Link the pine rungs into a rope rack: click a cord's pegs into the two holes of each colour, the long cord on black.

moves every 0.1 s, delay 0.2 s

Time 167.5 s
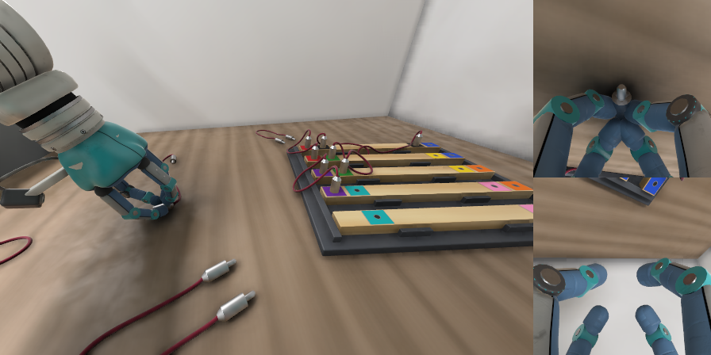C531 R609498331520583552515445582035t500476623i524500623m500524623r476500623e644462248 L458547306536591523408530524002t500511620i514500622m500495616r496500616e391445281 E497532

Lt500472475i460500457m500531468r529500469e501502501
Lt500471474i459500454m500532465r530500467
hold
R494499499498497500500 Lt500476480i464500465m500527475r525500476
R487500498496493499500 L498501499t500493494i482500488m500507495r506500496
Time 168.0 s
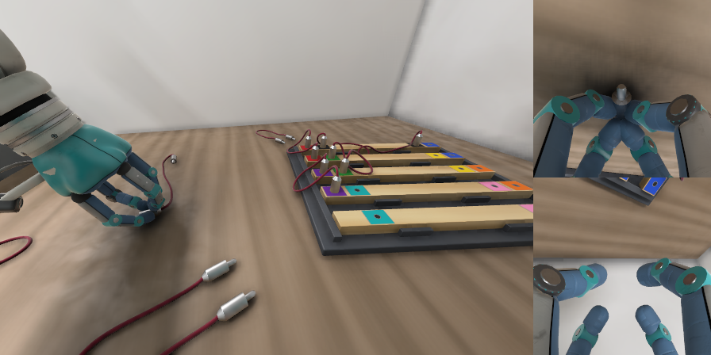C531 R609498331520583552515445582035t500476623i524500623m500524623r476500623e644462248 L457547305537590522409530527002t500511620i514500621m500495616r496500616e391443281 E497532

R475502496493487497500 L497501499t500509502i505500500m500486506r485500506e503498501
R462503494490480495500 L497501499t500513504i511500502m500482507r480500508e506496502
R450504494488473495500 L498498499t500514504i512500502r483500506e503496500
R442506493487468495500 L497494499t500511503i511500503e499495497
R438506492487466496500 L495487498t500509502i505500501e502485494
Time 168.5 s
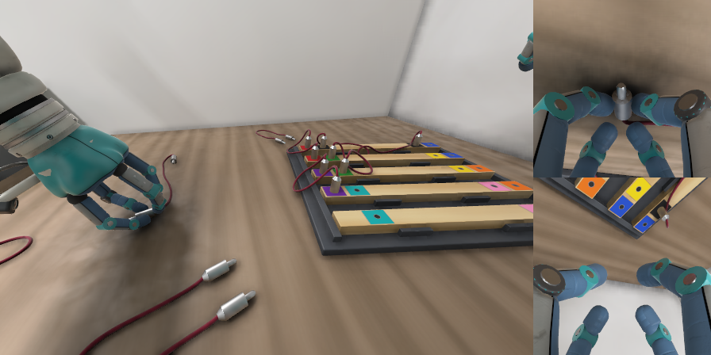C531 R592500328511589544485458589035t500476623i524500623m500524623r476500623e640469260 L456546304536591522408530527026t500520622i521500622m500480622r480500623e392441281 E497532

R437506491488464497500 L495478497500499501500i501500500m500498500e507473491
R439506491490463499500 L496466496500496501500t500498500i498500500e510461484
R439507491491463500500 L497456497501493502500t500496499i498500500e516452477
R437507491492463502500 L498451500502489503500t500496499
R437506491494463503500 L499451504502485504500
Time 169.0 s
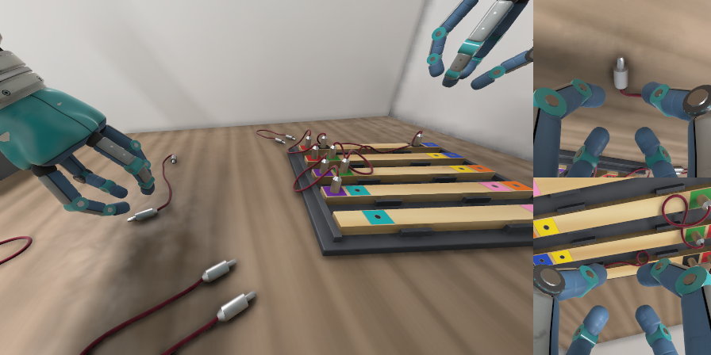C531 R561504324494596526433476570035t500476623i524500623m500524623r476500623e628475278 L453535303534591524407529523037t500527624i525500623m500477623r477500623e395430276 E497532

R438506491496463505500 L491456506503478505500e517461470
R438507492497462507500 L479462508504471506500t500499500e492481472
R437507492498462508500 L462472508504464505500e466503478
R436507492499463510500 L449481510505459503500e453518483
R437507491501464512500 L442485511506457500500e448528484
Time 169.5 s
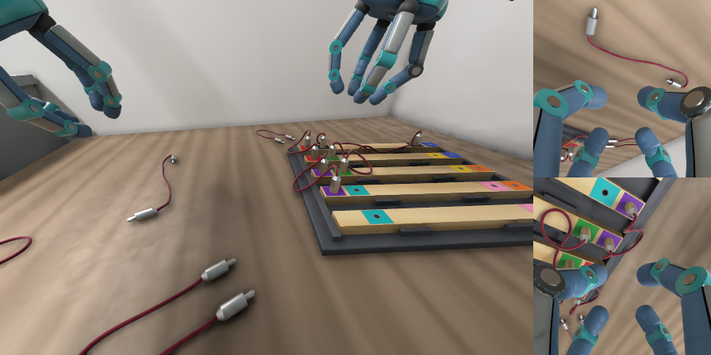C531 R526509319474597505404474511035t500476623i524500623m500524623r476500623e606483294 L446512306513591539403520485034t500524623i524500623m500476623r476500623e401408260 E497532

R438507491503464513500 L439486511507457498500e449534481
R437507491504465514500 L438486510508457495500e451539477
R437507492505466516500 L438487510509458492500e457539474
R440509492506467517500 L437487511510458488500e465532470
R445511492507469518500 L438487511511460485500e472528468
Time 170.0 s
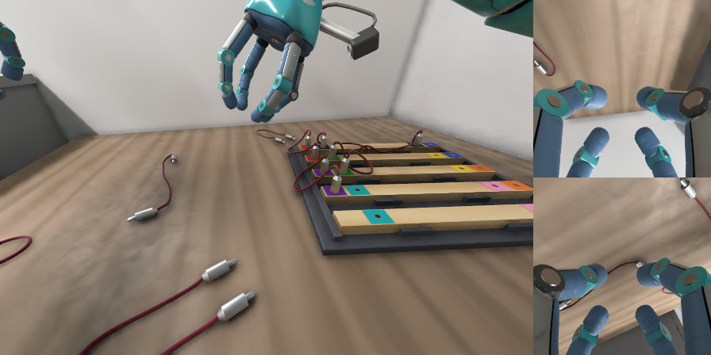C531 R491513314457589484426455450035t500476623i524500623m500524623r476500623e581490301 L414504312482587547445530422034t500524623i524500623m500476623r476500623e374424249 E497532

R455518492507473518500 L444487509512466485500
R466526494507477516500 L451489507512472486500
R479531496507482514500 L466491506509480489500
R489534496506486512500 L478494504506487492500
R496527497504490508500 L490496502503494496500
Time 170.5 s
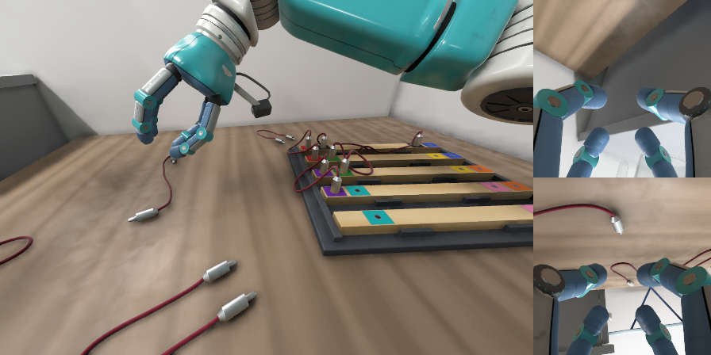C531 R465526310443575466481448417035t500476623i524500623m500524623r476500623e559502297 L382498318473583549515554417034t500524623i524500623m500476623r476500623e359439231 E497532

R498517498503494505500 L497498500
R499508499502497503500 L500499499501500500500
hold
hold
hold
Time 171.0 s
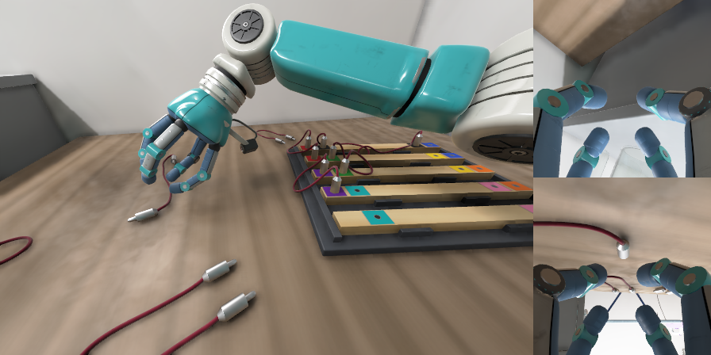C531 R463535310440571463495451413035t500476623i524500623m500524623r476500623e558508294 L379498318474583550521556420034t500524623i524500623m500476623r476500623e359440229 E497532

hold
R497503497
R493508495500499500500
R489513492499497500500
R487517490499497499500
R487516490500498499500
R490512492500499500500 L500498499
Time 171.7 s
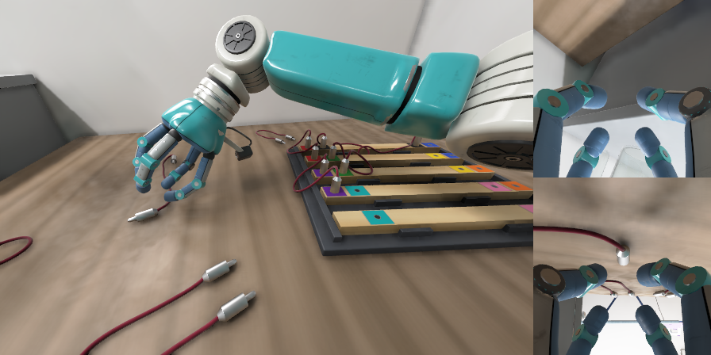C531 R460538308440571462496450413035t500476623i524500623m500524623r476500623e555509293 L379498318474582550521556420034t500524623i524500623m500476623r476500623e359440229 E497532

R494508495
R496505497
hold
hold
Ri501500500
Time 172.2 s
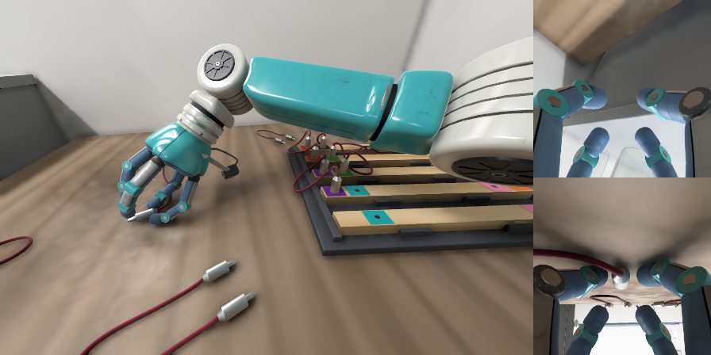C531 R456545304441571460498449414033t500477623i523500623m500524623r476500623e550511291 L379498318474582550521556420034t500524623i524500623m500476623r476500623e359440229 E497532

Rt500498501
Rt500502501i496500500m500495500r503500500
R501501499t500510501i488500500m500487500r511500500
Rt500511500r511500500
R500501499t500506500m500493499r512500500
R500502499t500499499i500500499m500494499r505500500
Rt500501499i498500499m500498500r503500500
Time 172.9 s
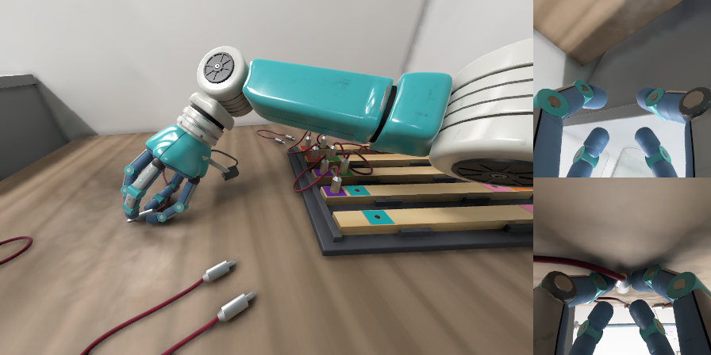C531 R456546304442571460498450414017t500485624i517500624m500515624r483500623e550511291 L379498318474583550521556420034t500524623i524500623m500476623r476500623e359440229 E497532

R500503499t500518490i475500485m500478486r520500486
R500503499t500531479i459500466m500463466r536500467
R500503499t500537466i454500447m500461450r538500452
Rm500463454r536500455
Rt500535467i456500449m500464456r535500456
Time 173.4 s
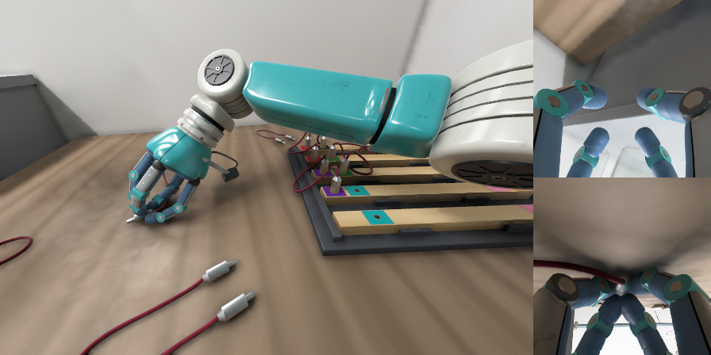C531 R456546304441571460498450414004t500487623i514500623m500505620r494500620e550511291 L379498318474582550521556420034t500524623i524500623m500476623r476500623e359441229 E497532

Rm500465457r535500457
Rt500533469i455500448
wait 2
R500497499
R500489500
R500475502499503498500
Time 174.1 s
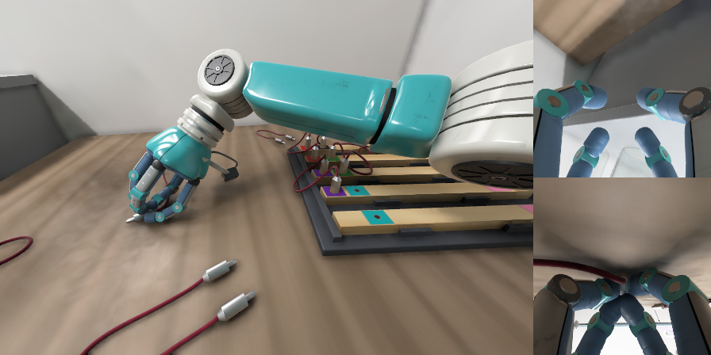C531 R456546304441571460498450414001t500490621i514500623m500504618r495500619e550511291 L379498318474582550521556420034t500524623i524500623m500476623r476500623e359441229 E497532

R500463506496508496500
R498458513492517492500t500530475i457500456m500468466r532500465
R496458520488526488500t500526481i461500466m500472474r528500474e496471513
R495458525484533486500t500525481i462500466m500473475r527500474e494466513
R495459528482536486500
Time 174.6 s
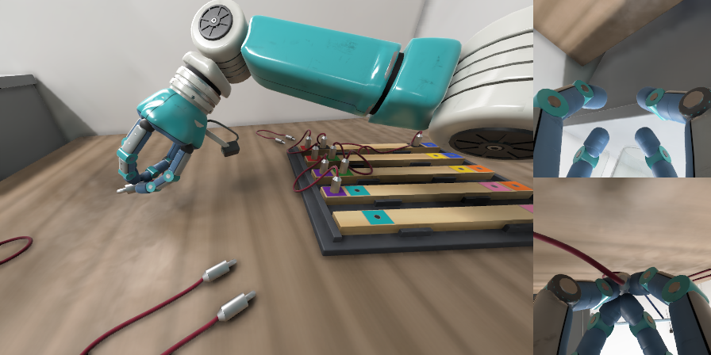C531 R455532308441572464483445418001t500489621i514500623m500504618r495500619e550505294 L379498318474582550521556420034t500524623i524500623m500476623r476500623e359441229 E497532

R496460529479537491500
R496461528477537497500t500527479i460500463m500471472r529500472
R496461530472537503500t500528477i459500460m500469469r531500469
R496460530470535508500t500531473i456500453m500467463r533500463
R499461530472535509500
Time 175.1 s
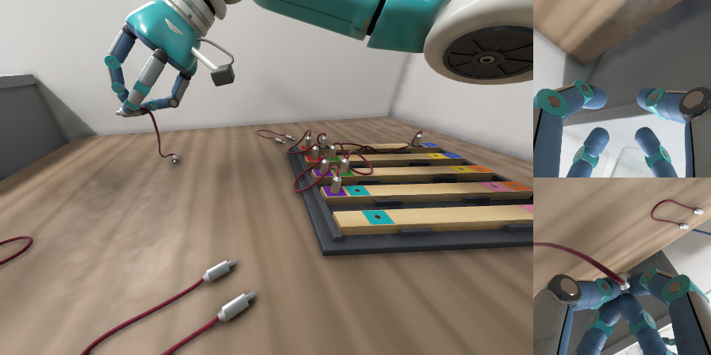C531 R453511323436573477432432472001t500489622i514500623m500504618r495500619e547489299 L379498318474582550521556420034t500524623i524500623m500476623r476500623e359441229 E497532

R503460531474537507500
R507461531478539502500
R512462531482540497500
R517469527490537494500e515469508
R523477523496532492500e517471506
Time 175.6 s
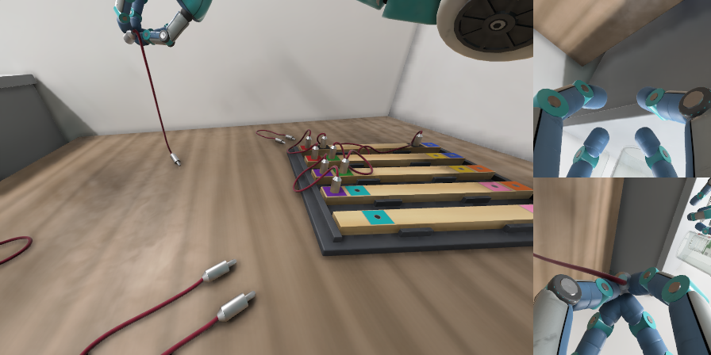C531 R453489341418557498451430552001t500489621i514500623m500503618r495500619e550484301 L379498318474583550521556420034t500524623i524500623m500476623r476500623e359440229 E497532

R530488518498523492500
R535495515498517493500
R542498516496513498500
R547499517494511503500
R550500518493511505500
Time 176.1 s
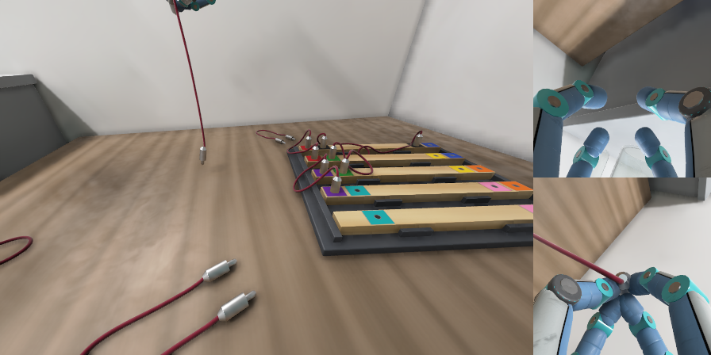C531 R467479354434568532478441578001t500489621i514500623m500503618r495500619e560472304 L379498318474582550521556420034t500524623i524500623m500476623r476500623e359440229 E497532

R552499519493512505500
R555498520493512506500
R555498519493512506500
R555499519493512506500
R553499520493512507500
